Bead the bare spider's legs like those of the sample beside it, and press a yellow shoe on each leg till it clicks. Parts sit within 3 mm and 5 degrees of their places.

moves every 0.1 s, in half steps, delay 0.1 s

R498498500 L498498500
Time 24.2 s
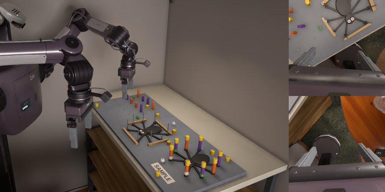C522 R456618453500600500482500402110e383547429 L487630571500600500482500402110e426554616

L485508495
L462520486
L442532479
L430538475
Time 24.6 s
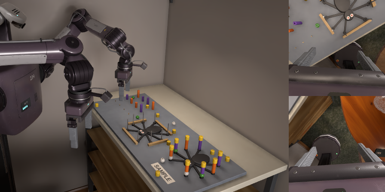C522 R456618453500600500482500402110e384547429 L480635569500600500482500402110e425556620

L428540474
L428542474e498512517
L432538475
L439532477
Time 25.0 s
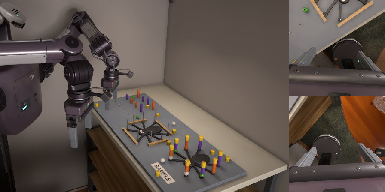C522 R456618453500600500482500402110e384547429 L466643564500600500482500402110e424558624

L458522485
R498500500 L482510494
hold
L498498500
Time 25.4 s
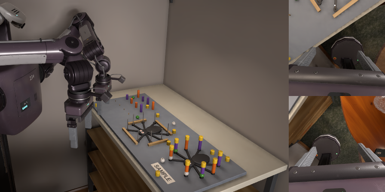C522 R456618453500600500482500402110e384547429 L459647561500600500482500402110e425560626

hold
B503498499
B512493497
B523487494
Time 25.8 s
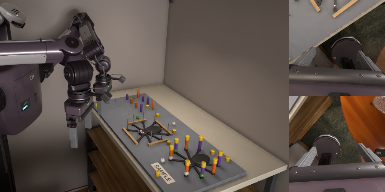C522 R456618452500600500482500402110e385547427 L460646560500600500482500402110e427560624

B533481491
B540477489
B544475488
B543476488
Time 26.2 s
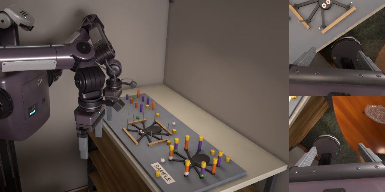C522 R470619435500600500479500402110e397547414 L477647543500600500479500402110e445560609

B539478490
B532482492
B523487494
B511494496
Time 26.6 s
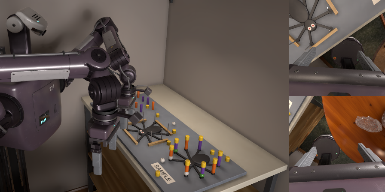C522 R479619422500600500477500403110e404547404 L489647530500600500476500403110e457560598

hold
hold
hold
hold
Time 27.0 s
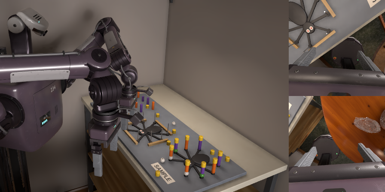C522 R479618422500600500476500403110e406547402 L489646530500600500476500403110e459560596

hold
hold
hold
hold
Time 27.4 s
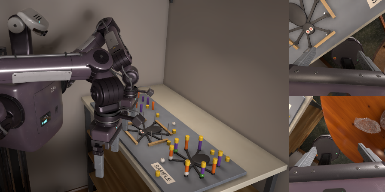C522 R480619421500600500476500403110e406547402 L490647529500600500476500403110e460560596

hold
hold
R500498500 L500496500
R498490500e505490503 L498490500e503490497
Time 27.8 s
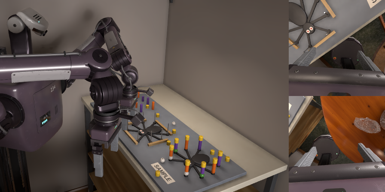C522 R480618421500600500476500403110e406547402 L490646529500600500476500403110e460560596

R496480501e504480501 L498480500e503480497
R496470501e504470501 L496470501e503470497
R498462500e506464501 L496462501e503462497
R498454500e507458503 L498454500e503456495
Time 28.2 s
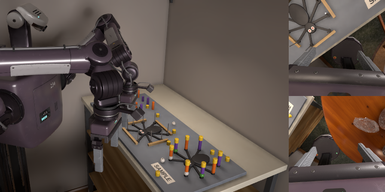C522 R480613421500600500476500403110e406543402 L490641529500600500476500403110e460556596

R498448500e503454505 L500448500e501454496
R498446500e504454507 L498448500e499456496
R498452500e505458505 L498452500e501458498
R496460501e505460503 L498458500e503460497
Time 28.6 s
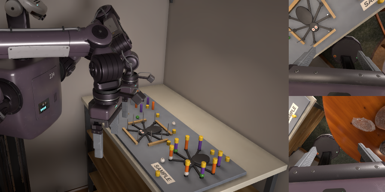C522 R480601421500600500476500403110e406531403 L490629529500600500476500403110e459544596

R496460501e505460503 L498460500e503460497
R498460500e504460501 L498460500e503460497
R498460500e506460501 L498458500e503460497
R498460500e506460501 L498460500e503458497
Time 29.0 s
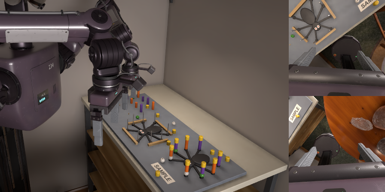C522 R480593421500600500476500403110e406524403 L490622529500600500476500403110e459537596

R496458501e504458501 L496458499e503458495
R496456501e505458503 L496456501e503458495
R498458500e507460503 L498458500e503460497
R498458500e507460503 L498458500e503460497
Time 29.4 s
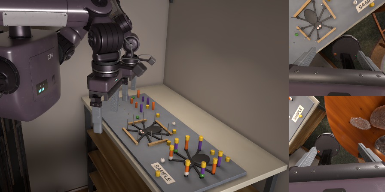C522 R480583421500600500476500403110e406513403 L490611529500600500476500403110e459526596

R498458500e505460503 L498458500e503458495
R498460500e504460501 L498460500e503458495
R496462501e506460501 L498462500e503460497
R496458499e505460503 L496458501e503460497
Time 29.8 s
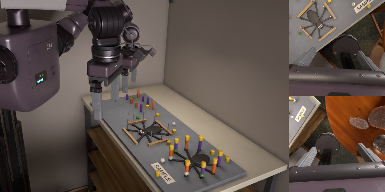C522 R480574421500600500476500403110e406504403 L490602529500600500476500403110e459517596

R498458500e505460503 L498458500e503460497
R498460500e507460503 L498460500e503460495
R496460501e507460503 L498460500e503460495
R496460501e506460501 L498460500e503460497
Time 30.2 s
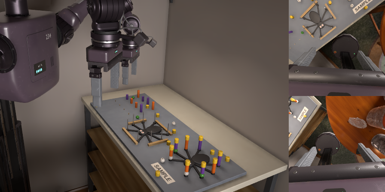C522 R480566421500600500476500403110e406497403 L490595529500600500476500403110e459510596

R498460500e506460501 L498460500e503458497
R498466500e508462498 L496464501e505460497
R498472500e507468496 L496472501e507466496
R498482500e506480499 L498482500e505478495
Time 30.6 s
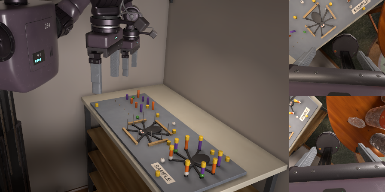C522 R480558421500600500476500403110e406486402 L490586529500600500476500403110e460500596

R498492500 L498492500
hold
hold
R496496501
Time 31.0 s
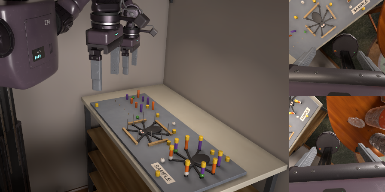C522 R480557421500600500476500403110e406486402 L490585529500600500476500403110e460499596

hold
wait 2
L499500496500502500500
L501504494498504499500
L500508490498504499500
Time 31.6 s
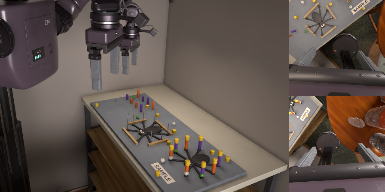C522 R480557421500600500476500403110e406486402 L490586528500600500475500403110e460499595

L501510487498506499500e518514496
L503512485495508497500e520518497
L504516481495510495500e520518497
L505518476493512496500e519520495
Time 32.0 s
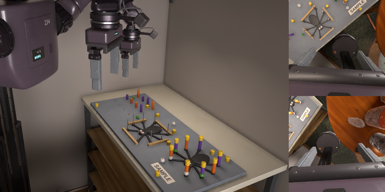C522 R480557421500600500476500403110e406485402 L491588526501600498471498404110e462501595

L504520472493512496500e523526494
L505522468490512494500e523528494
L506526464490514494500e527532494
L505526462488514493500e526536496
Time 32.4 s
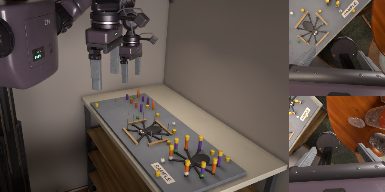C522 R480557421500600500476500403110e406486402 L493593520504600492462494408110e467506595

L505526460488514493500e526540498
L504526458486514491500e524544498
L504526456484512492500e522546499
L504526456484510492500e522550497
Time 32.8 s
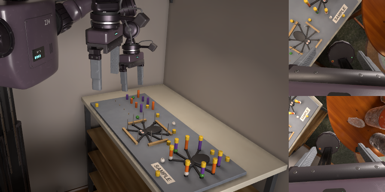C522 R480557421500600500476500403110e406485402 L495600509509598480451487414110e473517594

L505526454483510490500e521556501
L507526453483508488500e519560502
L508524455483506488500e515560503
L509524459483504488500e511564504
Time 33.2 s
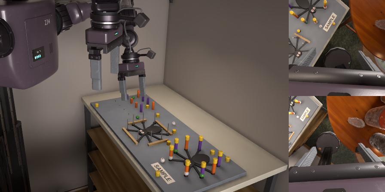C522 R480557421500600500476500403110e406485402 L496606499515593468444481419110e477530594

L512522462483500488500e507566504
L515522468482496486500e503564505
L516522474484494485500e498568509
L518522481486492485500e493572512
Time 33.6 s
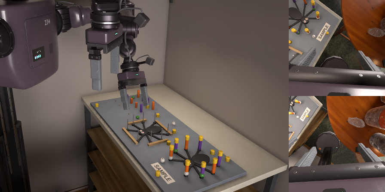C522 R480557421500600500476500403110e406486402 L499611492522588457442477422110e478540595

L522522491489488486500e488568511
L524524498490486486500e484564512
L527526508492484485500e478562511
L527530520497480486500e475562514
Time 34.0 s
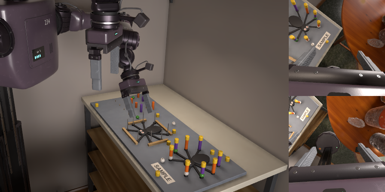C522 R480557421500600500476500403110e406485402 L505616489535581452446476419110e476555597

L528534532499476488500e468562514
L526536541504476489500e465562517
L523540552507474488500e461556515
L520538559509474488500e459548516
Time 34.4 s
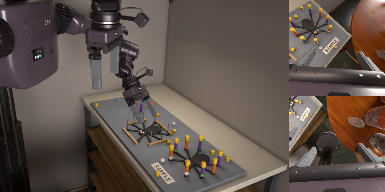C522 R480557421500600500476500403110e406485402 L511623496550577459458480411110e469568601

L522524548507474488500e461552507
L529486512498472484500e468566485
L539436466484468477500e473580457
L543404447477466479500e479584437
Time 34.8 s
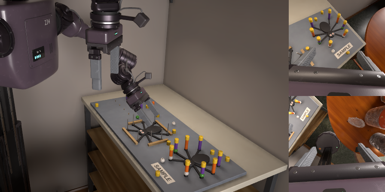C522 R480557422500600500476500403110e406486402 L518626503566570475478486403110e459585599

L540400460473462488500e479580427
L533412490472458496500e474570426
L525436521475454506500e467562430
L518462549476448518500e460556433
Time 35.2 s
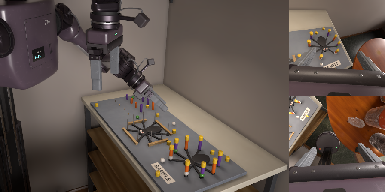C522 R480557421500600500476500403110e406486402 L527607498577562484507468406110e451602583

L512494575473444527500e454546443
L506522595472444531500e451536456
L499540607474442531500e451528468
L489554611475440533500e454522478
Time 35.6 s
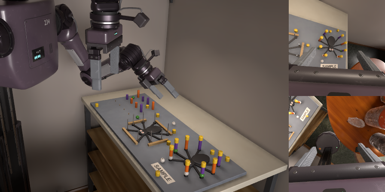C522 R480557421500600500476500403110e406485402 L529608515564577501552457426110e439612572

L479560610477440532500e455518484
L469562604478444530500e456516486
L459562596480448529500
L452562585482450529500
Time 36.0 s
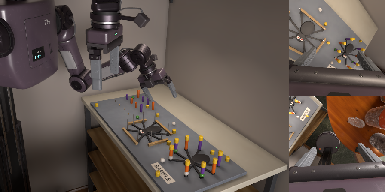C522 R480557421500600500476500403110e406486402 L524622539541591509586465463110e428616568

L448558576486454526500
L446552568487458524500
L444546560487462522500
L448540549488468519500e474502496
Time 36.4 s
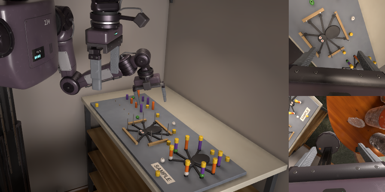C522 R480557421500600500476500403110e406485402 L512635555518598507598482498110e419617565

L452536542492472518500
L457530535493474516500
L461524528493480512500
L470516521494484510500
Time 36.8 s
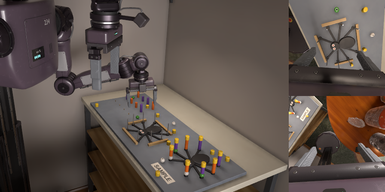C522 R480557421500600500476500403110e406485402 L502642564505600502598495520110e414618564

L477510514497488507500
L485506508499494504500
hold
hold
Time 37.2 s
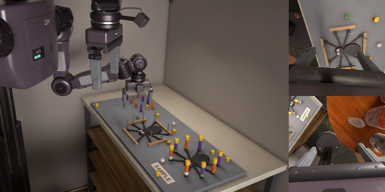C522 R480557421500600500476500403110e406485402 L498645566500600500596500527110e412618564

hold
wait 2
L497498503
hold
hold
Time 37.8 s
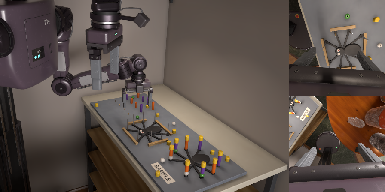C522 R480557421500600500476500403110e406485402 L498645567500600500596500527110e412618564

hold
L505504530500500500460
L512510561500500500460
L518514586500500498460
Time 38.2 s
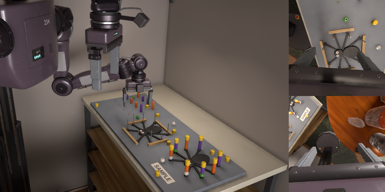C522 R480557421500600500476500403110e406485402 L499645571500600500596500527110e413618564

L520516600
L521518606
L523518606502500500460
L523516606502500500460
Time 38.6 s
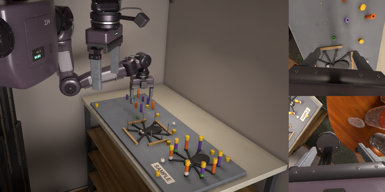C522 R480557421500600500476500403110e406485402 L504649592500600499596500527079e420617564

L521516606502500500463
L521516606
L520516604
L519516598
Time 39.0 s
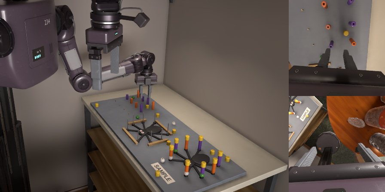C522 R480557422500600500476500403110e406485402 L509654618500600499596500527034e434614571

L519516588
L513520563
L506522534
L501514512
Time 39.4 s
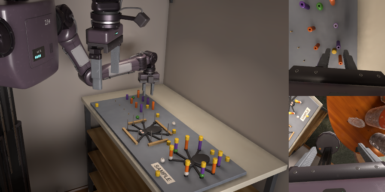C522 R480557422500600500476500403110e406485402 L513659633500600499596500527034e441610577

hold
hold
hold
hold
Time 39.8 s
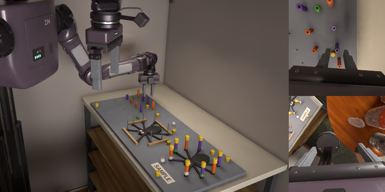C522 R480557422500600500476500403110e406485402 L513660633500600500596500527034e441609577

hold
L498528499
L500552498
L500546498
L498522500
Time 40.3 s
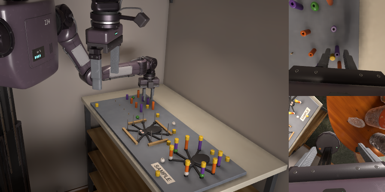C522 R480557422500600500476500403110e406485402 L513667633500600500596500527034e442609577

L498506499
hold
L498498499
hold
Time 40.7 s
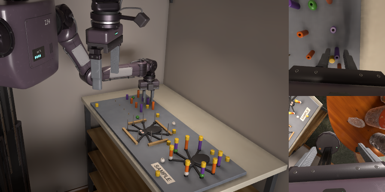C522 R480557422500600500476500403110e406485402 L513669633500600500596500527034e442609577

L498498499500500500466
hold
hold
hold
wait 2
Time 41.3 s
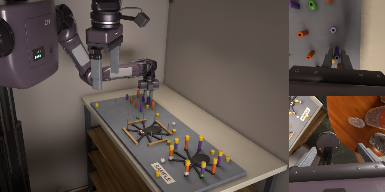C522 R480557422500600500476500403110e406485402 L513669633500600500596500527012e442609577

L498494499
L498468499
L499442494
L501436471
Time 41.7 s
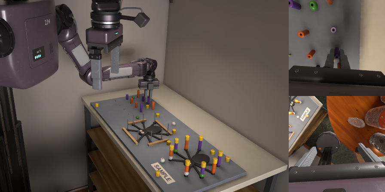C522 R480557422500600500476500403110e406485402 L513665633500600500596500527012e441610577

L505446443
L509462418
L514474402
L514482396
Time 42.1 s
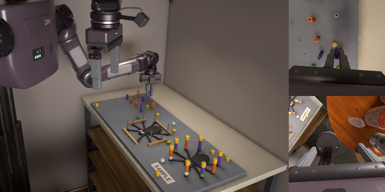C522 R480557422500600500476500403110e406485402 L515655619500600500596500527012e438612572

L514482396
L513482396
L513482396
L512482405
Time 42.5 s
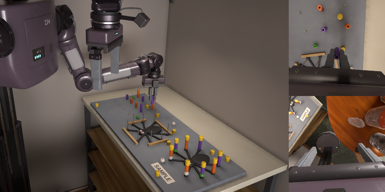C522 R480557422500600500476500403110e406485402 L518651596500600500596500527012e435614568

L511486415
L508500437
L505510460
L502510483
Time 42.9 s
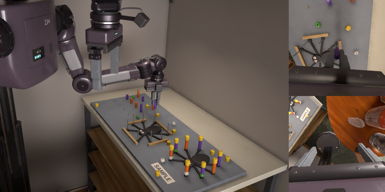C522 R480557421500600500476500403110e406485402 L521649581500600500596500527012e434614566

L499504496
hold
hold
hold
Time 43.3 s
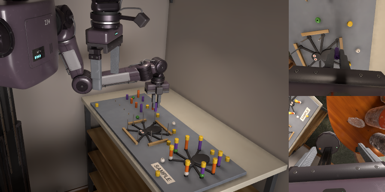C522 R480557422500600500476500403110e406485402 L521651579500600500596500527012e434615565

L497504503
L497508507
L496512507
L496512507
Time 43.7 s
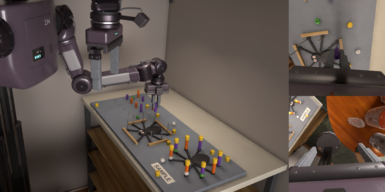C522 R480557421500600500476500403110e406485402 L521653580500600500596500527012e434615565

L497516503
L498522499
L499542496
L500558498
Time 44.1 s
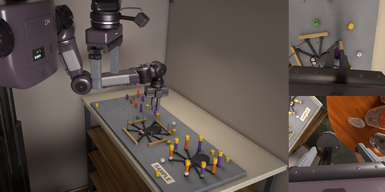C522 R480557421500600500476500403110e406485402 L521657580500600500596500527012e434615564

L498552499
L498534500
L498518500
hold
